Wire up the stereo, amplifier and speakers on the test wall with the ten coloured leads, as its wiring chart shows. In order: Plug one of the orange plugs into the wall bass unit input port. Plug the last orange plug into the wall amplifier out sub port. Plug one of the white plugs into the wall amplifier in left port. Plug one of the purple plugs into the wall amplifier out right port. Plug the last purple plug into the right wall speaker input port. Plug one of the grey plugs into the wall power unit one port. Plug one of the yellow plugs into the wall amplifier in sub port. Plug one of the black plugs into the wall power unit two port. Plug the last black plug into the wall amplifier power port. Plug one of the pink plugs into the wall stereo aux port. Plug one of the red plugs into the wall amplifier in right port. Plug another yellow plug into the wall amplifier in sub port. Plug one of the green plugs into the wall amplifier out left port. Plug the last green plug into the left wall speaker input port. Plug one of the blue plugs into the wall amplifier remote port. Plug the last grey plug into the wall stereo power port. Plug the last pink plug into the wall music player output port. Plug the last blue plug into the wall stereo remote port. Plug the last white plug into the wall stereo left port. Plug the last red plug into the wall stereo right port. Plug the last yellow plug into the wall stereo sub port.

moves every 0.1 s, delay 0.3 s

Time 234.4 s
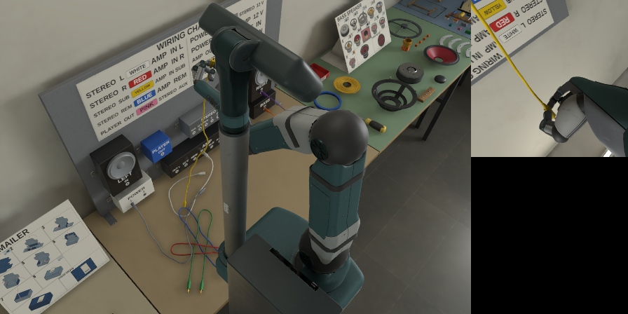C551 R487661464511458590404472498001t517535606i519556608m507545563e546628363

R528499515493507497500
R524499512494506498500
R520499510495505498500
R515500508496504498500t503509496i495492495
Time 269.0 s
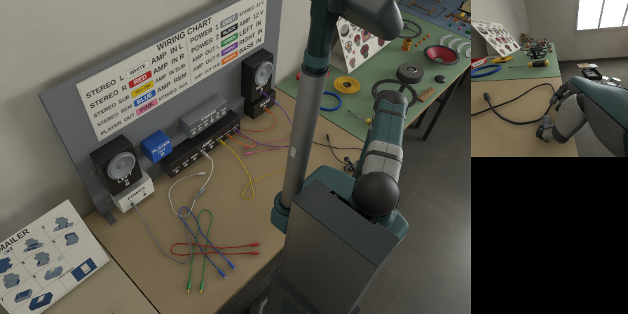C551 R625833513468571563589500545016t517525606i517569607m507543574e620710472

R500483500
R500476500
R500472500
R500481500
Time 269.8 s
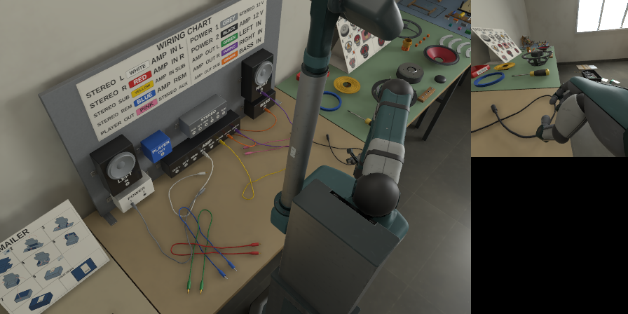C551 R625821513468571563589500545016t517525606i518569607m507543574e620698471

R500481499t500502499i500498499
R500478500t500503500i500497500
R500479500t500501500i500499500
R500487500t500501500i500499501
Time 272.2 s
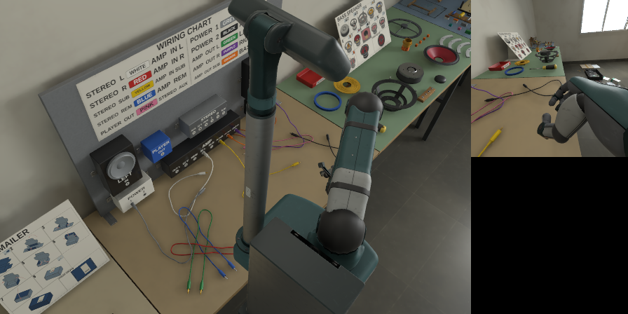C551 R590811490464571561586500551010t517529606i518565608m507543574e588688444

B500500567
B500500562
B500500551
B500500538
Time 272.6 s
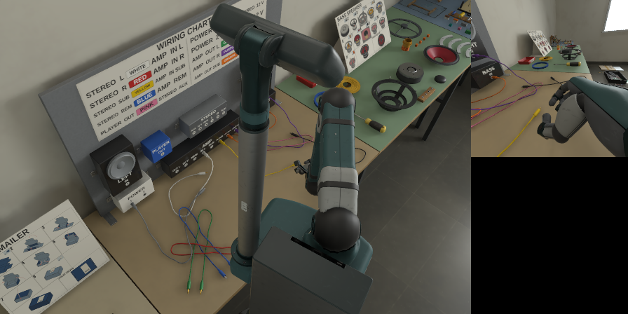C551 R562811494452571552574500567010t517529606i518565608m507543574e570688449

R501500500 B500500523
hold
R501500500
hold
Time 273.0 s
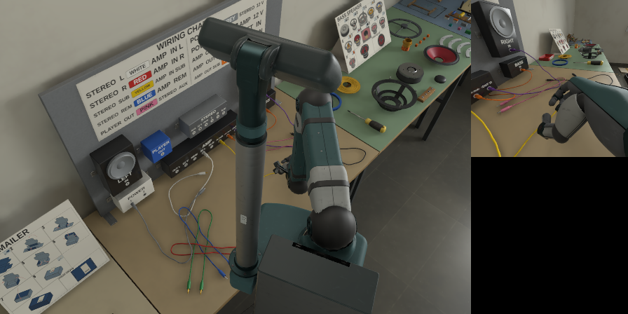C551 R542811494446571545564500577010t517529606i518565608m507543574e555688450

hold
hold
R510500507500502500500t500497500i500503499
R521500514500504499500
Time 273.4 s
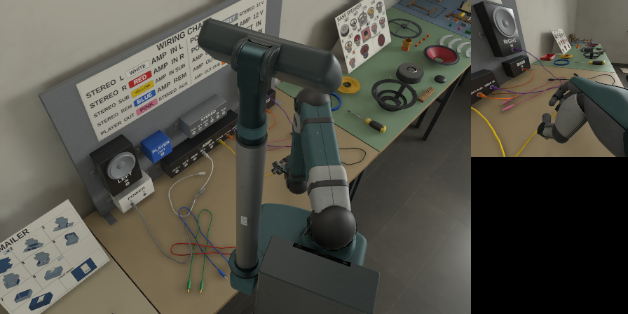C551 R542811494445571545564500577010t517529606i518565608m507543574e554688450

R528500519499505499500
R534499524499507499500
R541499528499507498500
R546499532499508498500
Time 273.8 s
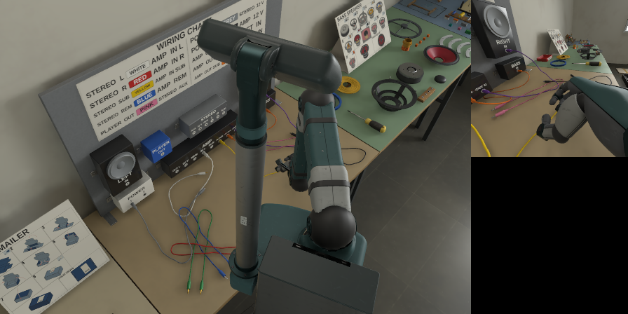C551 R548811498448571547567500574014t517527606i518568607m507543574e557688450

R550499534499508498500
R552499535499508498500
R553499535499507498500
R552499534498506498500
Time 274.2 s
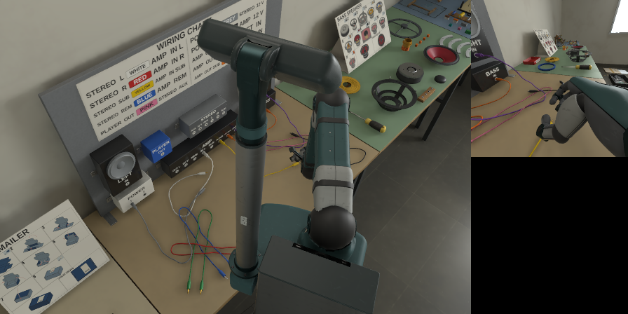C551 R566811511455573551575500566015t517526606i518568607m507543574e567688450

R551499533498506498500
R548499530499505498500
R543503526499504498500
R537507523499504498500
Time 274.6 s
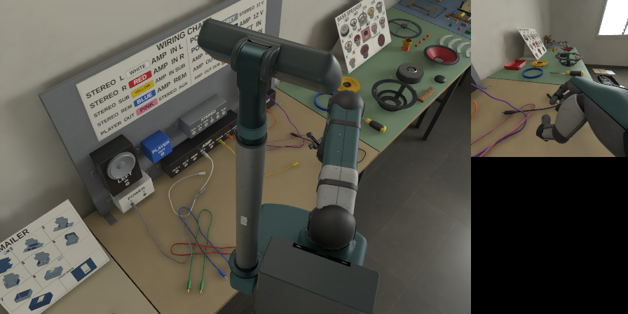C551 R587811527462575554581499559015t517526606i518568607m507543574e577691449

R528516517500503499500
R519523511
R513523506500502500500
R509519504
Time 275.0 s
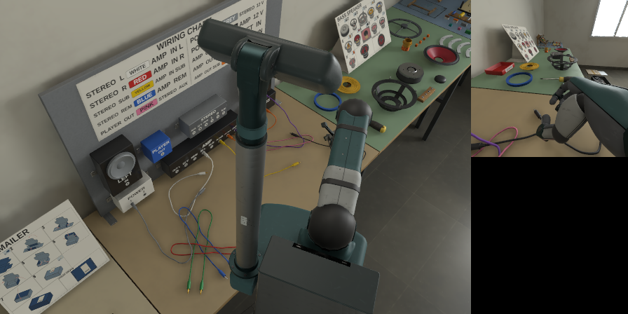C551 R604813538467577555584498554015t517526606i518568607m507543574e584698449

R506514502
R504510501
R503505501
R502503500
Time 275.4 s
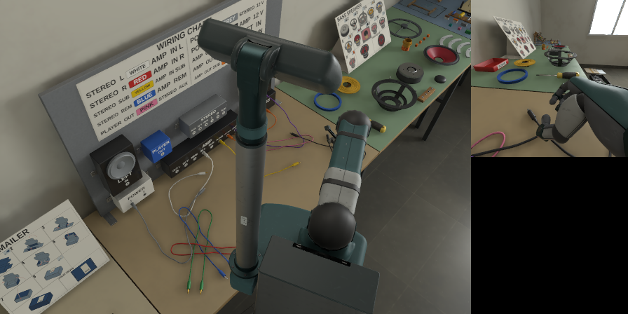C551 R609822541468577555585498552015t517526606i518568607m507543574e587710449

hold
R500500500
hold
hold
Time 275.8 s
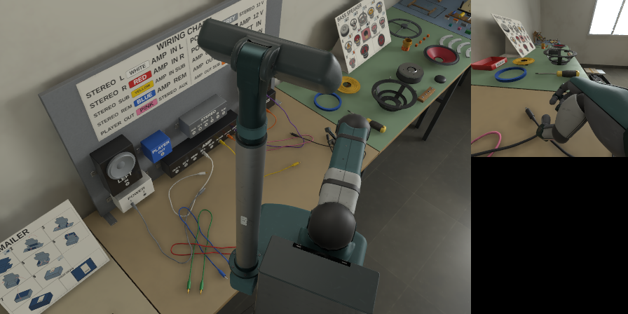C551 R610824542468577555586498552015t517526606i518568607m507543574e587713449

R495504508
R490508516501499501500
R488511520501499502500
R489512520501499502500
R492514514
R495515508
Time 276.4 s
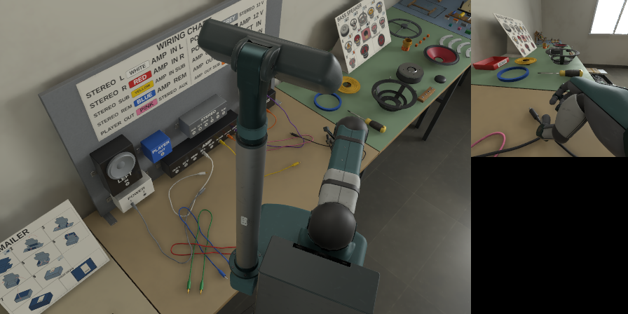C551 R608826545467577555585499552015t517526606i518568607m507543574e586717450

R498513504500500500500
R500509501
R500505499
R500502499
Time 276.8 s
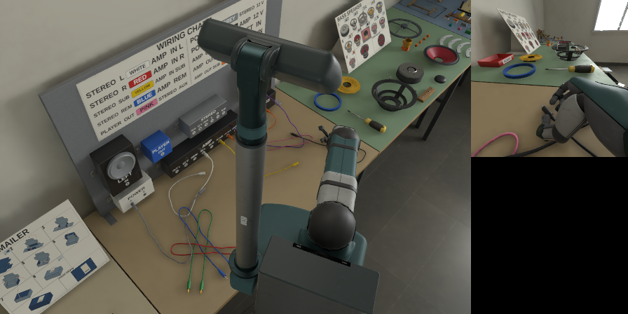C551 R604832552465576555584500554015t517526606i518568607m507543574e583729449

R499501500500500500500
Rt500505500i500496500
R500501500
Ri500496500
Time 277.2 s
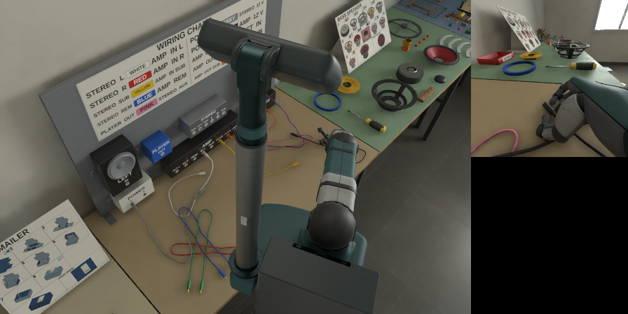C551 R604835552465575555584500554014t518526606i518568607m507543574e583732448

Ri500496501
Ri500496501
Rt499501500i500496500
Rt500502500i501495500
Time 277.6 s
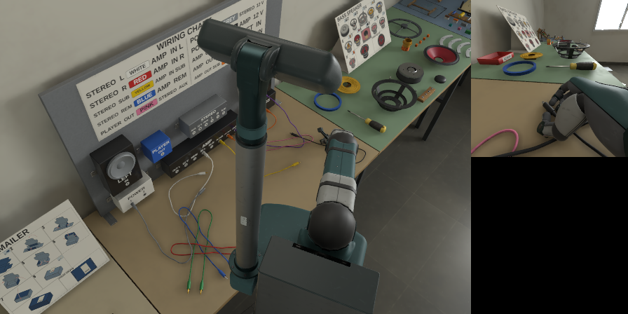C551 R604835552465575555584500554008t518531606i518564607m507543574e583732448

Rt500503500i501495500
Rt500503500i501495500
Rt500501499i500499499
R501501500t500505497i500496497m500500498
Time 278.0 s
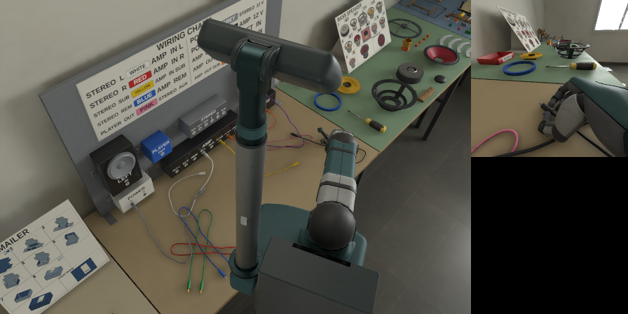C551 R604835552465575555584500554004t518532606i518559608m507543574e583732448

Rt501509495i502492494m500500497
R500500499t501511495i502490495m500500497
R500498500t500508497i501492496m500500497
R500495501t500505499i500494498m500500497
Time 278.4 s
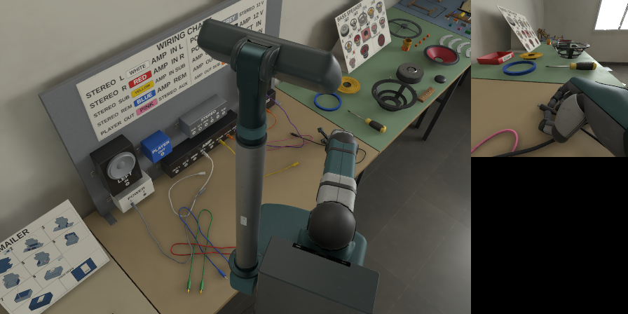C551 R604835552465576555584500554001t518534605i519557607m507544573e583732448

R500492500t501504499i501495498m500500497
R499490500m500500497
R500486500m500500497
R500484500m500500497
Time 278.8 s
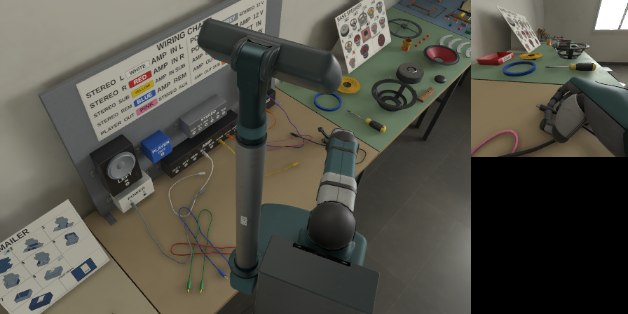C551 R604833552465576555584500554000t517535605i518557608m507544569e583731449

R500483500
R499484500m500501497
R499488500
R499491501
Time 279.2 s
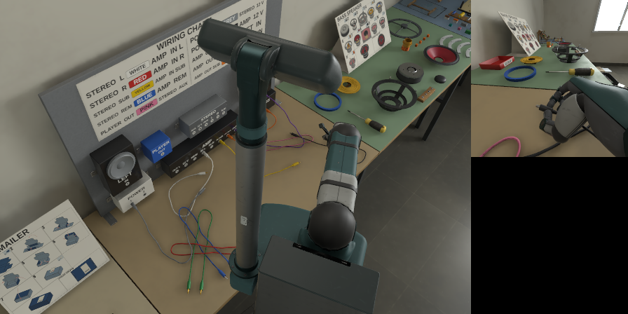C551 R604827552465575555584500554000t518535606i519557608m507544565e583724450

hold
hold
hold
hold
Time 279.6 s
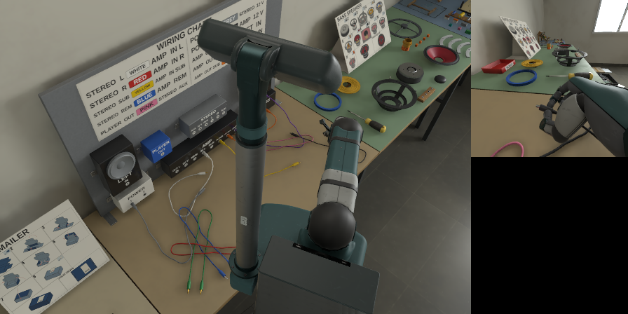C551 R604822552465575555584500554000t518535606i519557608m507545563e583718450

R500489498505502501500
R501477497510504503500
R501468496513505504500
R500464496516505505500t501505498i501494497
R500457496520506506500t501506497i501493496
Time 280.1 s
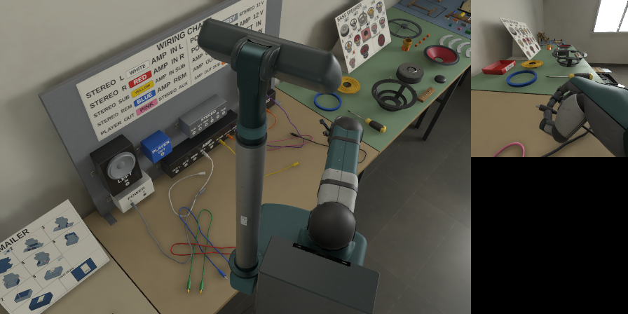C551 R604821552465574558585499553000t518535606i519557608m507545563e583716451

R500451495522506507500t501507496i501492495
R499447495523505508500t501509496i501491495
R499445496523504508500i501490494
R499443497521502508500t501510495
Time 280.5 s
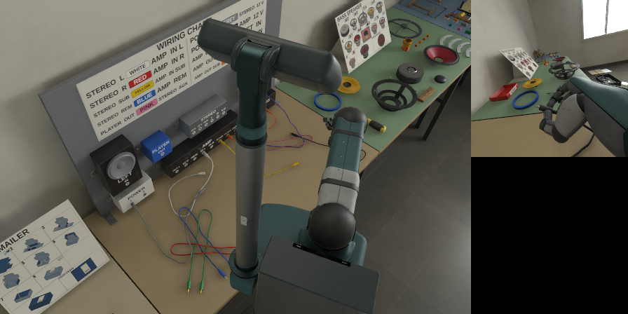C551 R604804551466555576589494544000t518535606i519557608m507545563e584706450

R499442498520501508500t501511495i502489494
R500442498520500508500
R500443498519500507500
R500443499519499507500
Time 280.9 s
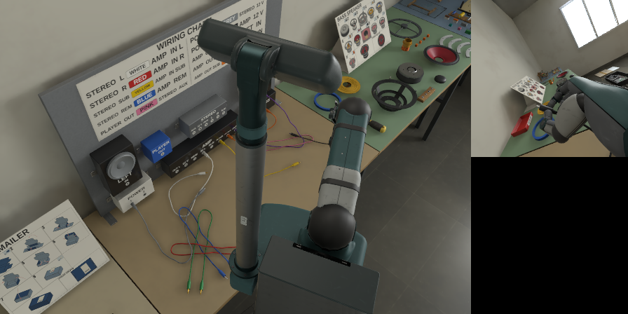C551 R605778549466523591593491536000t517536605i518557608m507545563e583695449

R500443499518498507500
R500442499516498505500
R500441499513498504500
R500441499509498503500
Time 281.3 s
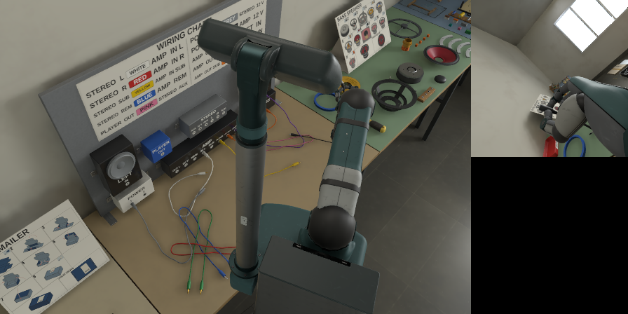C551 R605752548466492594594491534000t517536606i518557608m507545563e583686446

R500441500505499502500t502509496i502490494
R500440500503499501500t502508497i502491495
R500440500503499501500t501504498i501494497
R500441500
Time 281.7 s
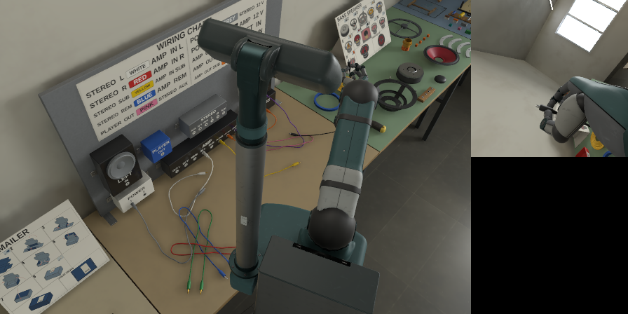C551 R605725548464473589593491534000t517536606i518557608m507545563e581674442

R500443501502500500500t501505498
R500447500
R500452500
R500457500
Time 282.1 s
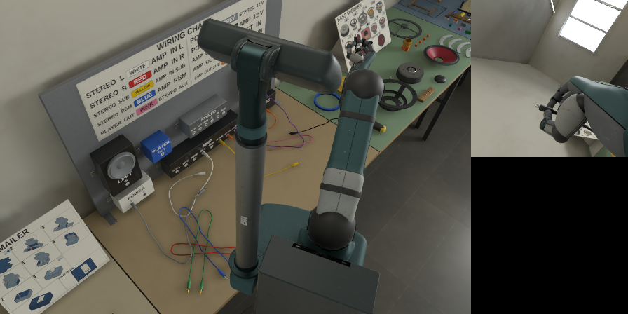C551 R605699548464468588593491535000t517535606i518556608m507545563e578659432

R500462500
R500468500
R500473500
R500478500
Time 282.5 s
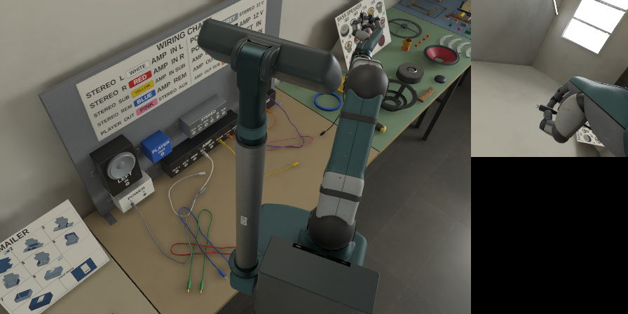C551 R605677548464467587593490535000t517535606i518556608m507545563e576650424

R500483499
R497490496500500500500
R493497492501499500500
R487500487502499500500
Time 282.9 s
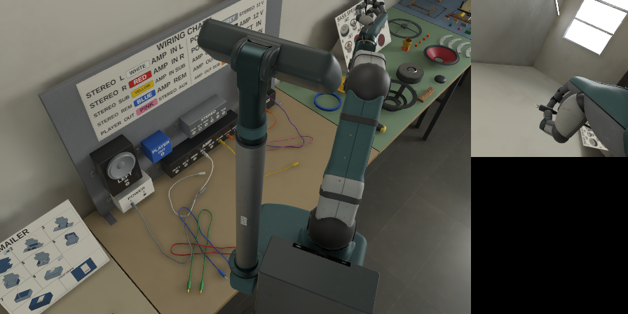C551 R604665548464467587593490535000t517535606i518556608m507545563e574645419

R483500484502498499500
R478500479503498499500
R474500475503497499500t501506497i502493496
R469500471504496499500t501507497
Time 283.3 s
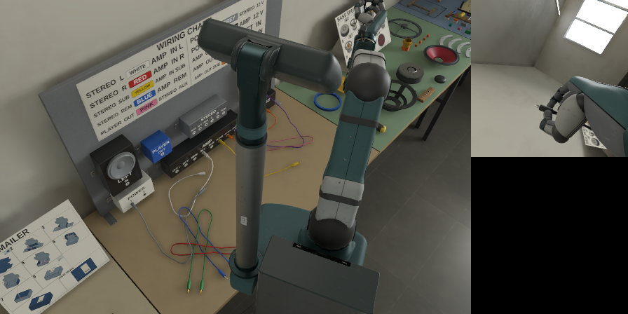C551 R601663544463466586593490536000t517535606i518556608m507545563e573643416

R465500468505495499500t501508496i502491495
R463500466505495499500t501510496i501490494
R462500466505494499500t501511495i501489493
R461499466505494499500
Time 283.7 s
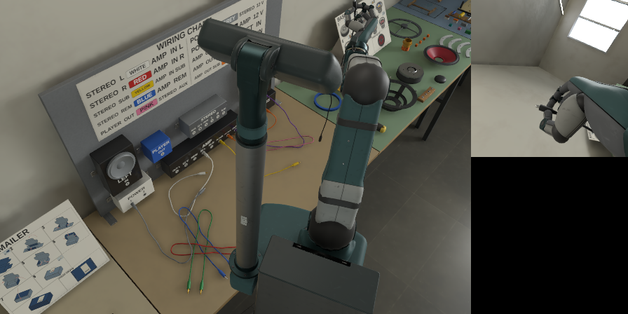C551 R591663533459463583591487539000t517535606i519556608m507545563e569638409

R461500466505493499500
R461500466505493500500
R462500467505493500500
R466500470505493499500
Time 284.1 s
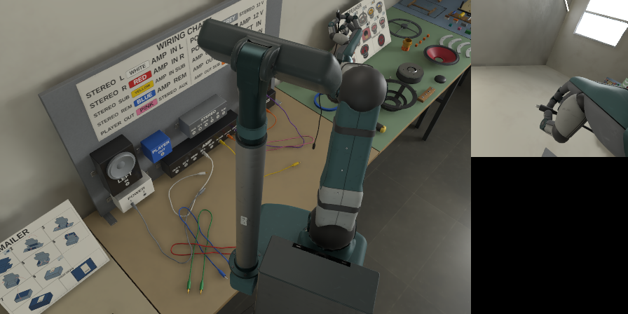C551 R575662518452458577587483545000t517536606i519556608m507545563e564634401

R469500474504494499500
R473500478504494500500
R478500482503495500500
R483500487502496500500
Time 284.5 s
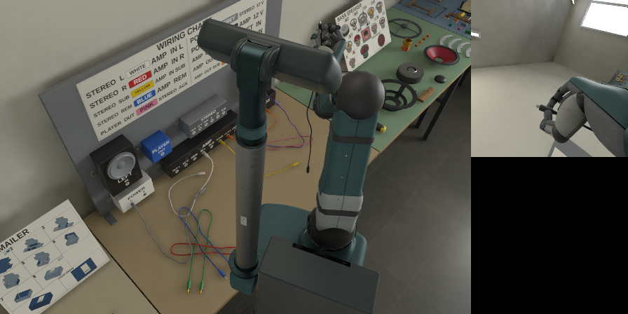C551 R560662503445454569583479552000t517536606i519556608m507545563e561631393

R487500491502497500500t502509495i502490494
R492500495t501506497i501493496
Rt501505498i501495497
hold
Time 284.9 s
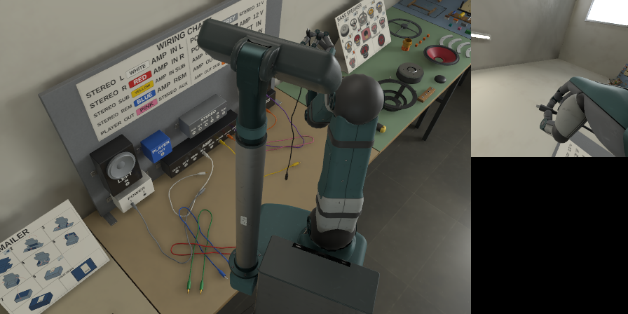C551 R551662495440451563579477557000t517536606i519556608m507545563e559630390

hold
R500500500
hold
R501501500
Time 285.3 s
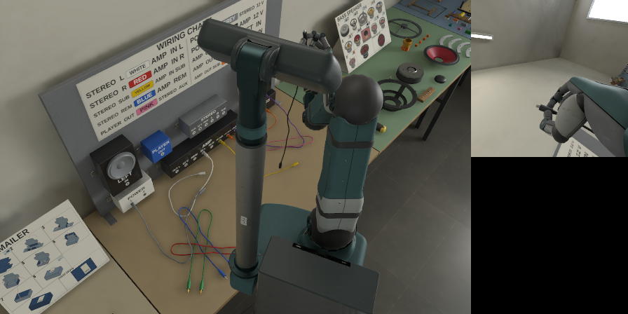C551 R549662494439450562578476558000t517535606i518556608m507545563e559630389

R500507500
R500515500
R500517500
R500515500
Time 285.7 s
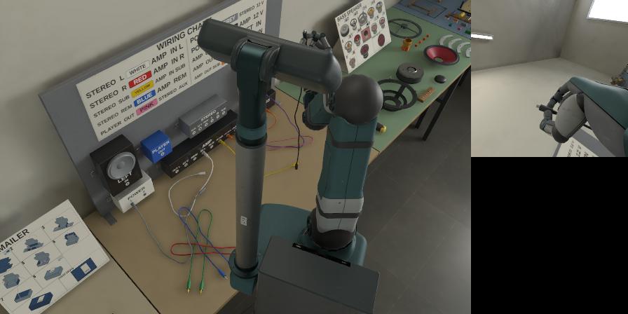C551 R549662494439450562578476558000t517535606i518556608m507545563e559630390

R500512500
R500511500
R500510500
R500511500
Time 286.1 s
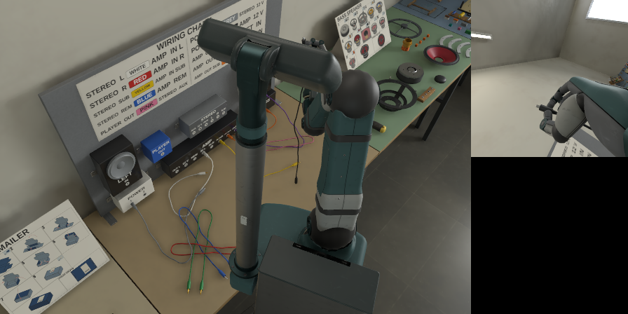C551 R549669494439450562578476558000t517535606i518556608m507545563e559632396

R500513500
R499515500
R495517501500499500500
R490519502499497500500
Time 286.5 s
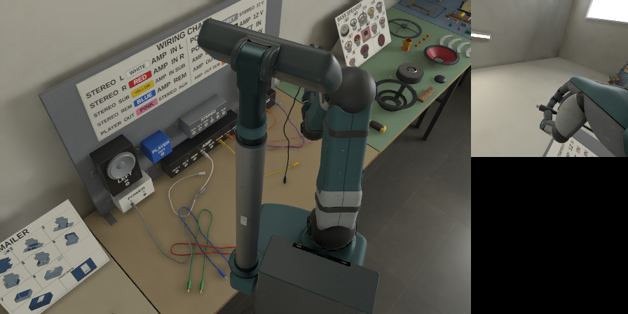C551 R549674494439450562578476557000t517535606i518556608m507545563e559633400

R484524503498496501500
R480530503498495501500
R475536503497494500500
R471541502495492501500
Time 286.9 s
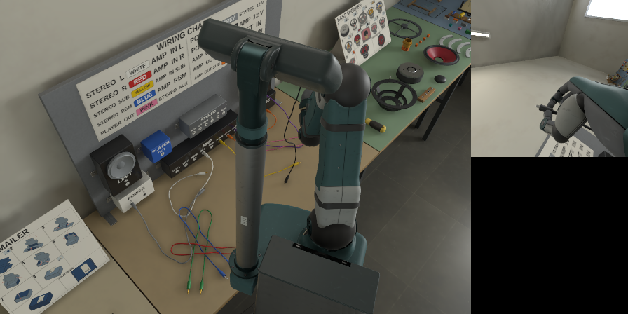C551 R547681494438451561577477559000t517535606i518556608m507545563e558637408

R466545496492490502500
R462546491489489501500
R460545488487489501500i501494496
R459545487486488501500t501506497i501493496
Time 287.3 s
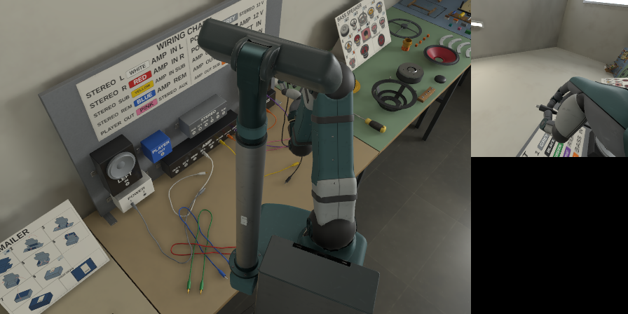C551 R537697495433453558572481567000t517535606i518556608m507545563e553645420

R459545489485488500500t502508496i502492495
R459544492484489500500t501509496i502491495
R458543497481489498500t501510496i502490494
R456542502477490496500t502511495i502489493
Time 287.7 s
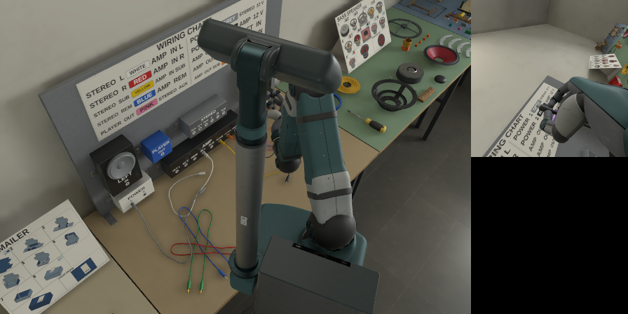C551 R520717491425461554560496580000t517535606i518556608m507545563e544654429

R456541505475491495500
R456541507474492494500
R457541508474493493500
R457541506474494492500
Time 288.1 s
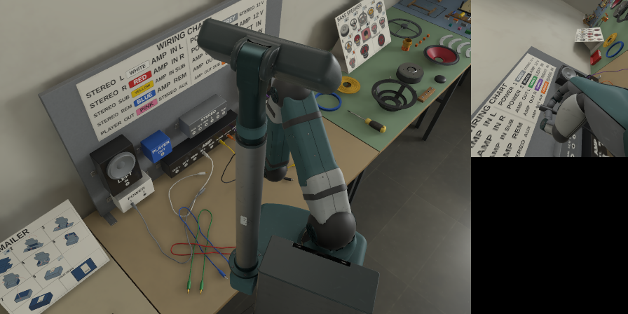C551 R501737489417477550547520586000t517536606i519557608m507545563e534659430

R460541497476494492500
R462541486478494493500
R465540476481494493500
R468539470483494493500
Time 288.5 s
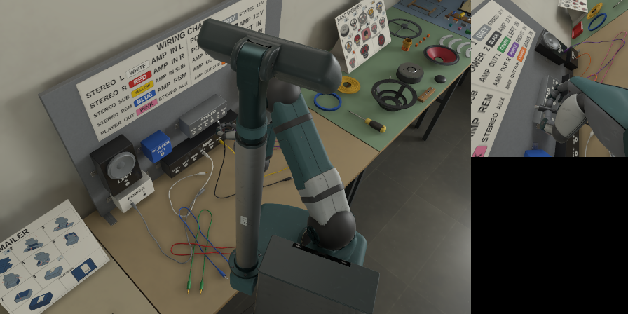C551 R482757492411502545540548578000t517536606i522556608m507545563e526659426

R469538467484494493500
R468539467485494493500
R468539467485494493500
R467539467486494492500
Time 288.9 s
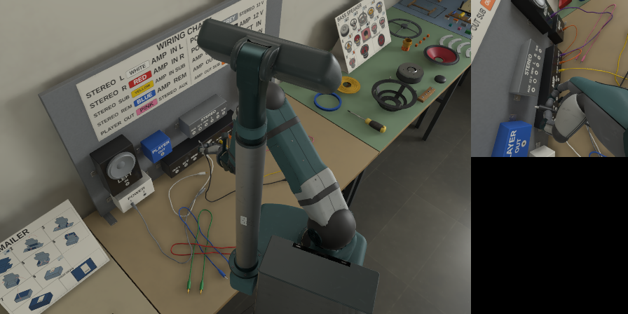C551 R466776483408522533539565565000t517535606i522556608m507545563e517663424

R464538469488494492500
R461536471490494493500t503512493
R461534474493494495500
R462532478495494496500
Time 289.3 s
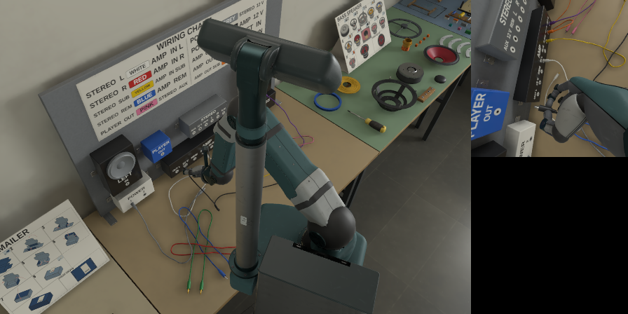C551 R452794468409538519542574553000t517535606i522556608m507545563e506670421

R466528481496494496500
R469525484496495496500
R472521492497497497500
R475517501
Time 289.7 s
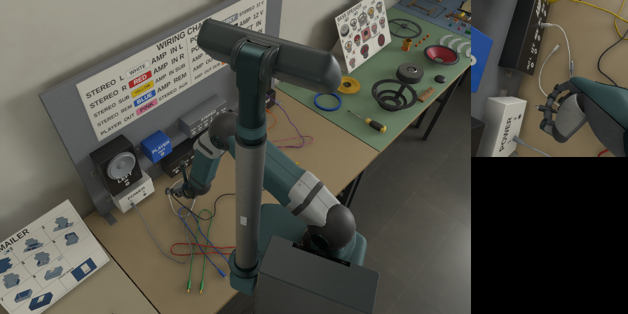C551 R435810456412547506543576548000t517535606i522556608m507545563e495683417

R481511509
R486507512
R490504510t504511494
R494503507t504507496i498492495
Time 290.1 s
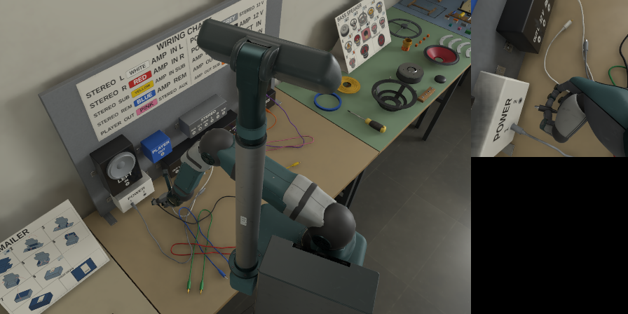C551 R422820453414551499544576547000t517535606i522556608m507545563e489694414

R496501504t503505497i497494496
R499500502
R500500501500501500500i500495497
hold
